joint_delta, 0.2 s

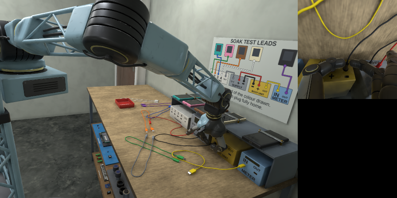R joints 88 81 63 89 -72 45 -81, 614 -546 34, 32 7 -95, 26 95 16, 10, tips 0 -18 157, 30 116 164, 0 15 160, -30 112 167. Torso joints 621. Base. Camera -141 -821 489, 71 63 -32, 68 -73 7

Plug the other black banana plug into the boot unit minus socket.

R499499498501500501500512t500493501i500509493m500506501r500512491 B500500500
